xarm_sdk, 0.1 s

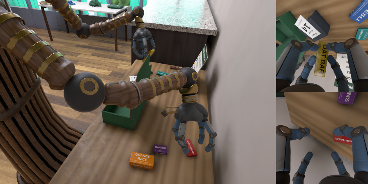R 808 -340 892, 11 -58 -81, 77 56 -29, 97, tips 0 -59 179, 58 0 179, 0 58 179, -58 0 179. L 649 297 998, 19 -51 -84, -6 85 -53, 45, tips 0 31 175, 27 0 175, 3 -34 177, -32 4 176. Base. Camera 538 -733 1465, 6 80 -60, 100 -4 3
right.set_servo_cartesian([807.8, -339.8, 891.9, -160.2, 30.5, 136.3])
right.set_gripper_position(422)
right.move_thumb(0.0, -58.6, 179.1)
right.move_index(57.9, 0.0, 179.0)
right.move_middle(0.0, 57.9, 179.0)
right.move_ring(-57.9, 0.0, 179.0)
left.set_servo_cartesian([649.5, 297.1, 998.2, -148.0, 7.3, -171.3])
left.set_gripper_position(197)
left.move_thumb(0.0, 30.8, 175.4)
left.move_index(26.8, 0.0, 174.6)
left.move_middle(3.1, -34.1, 176.7)
left.move_ring(-31.7, 4.1, 176.4)
base.move(0.0, 0.0, 0.0)

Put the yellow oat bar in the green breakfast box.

right.set_servo_cartesian([818.6, -330.5, 888.5, -154.2, 27.1, 144.2])
right.set_gripper_position(423)
right.move_index(58.3, 0.0, 179.0)
right.move_middle(0.0, 58.3, 179.0)
right.move_ring(-58.3, 0.0, 179.0)
left.set_servo_cartesian([636.4, 304.4, 1007.8, -149.2, 12.8, -178.5])
left.set_gripper_position(132)
left.move_thumb(0.0, 30.9, 176.2)
left.move_index(27.3, 0.0, 174.8)
left.move_middle(-0.2, -28.7, 174.5)
left.move_ring(-26.0, 0.0, 174.1)
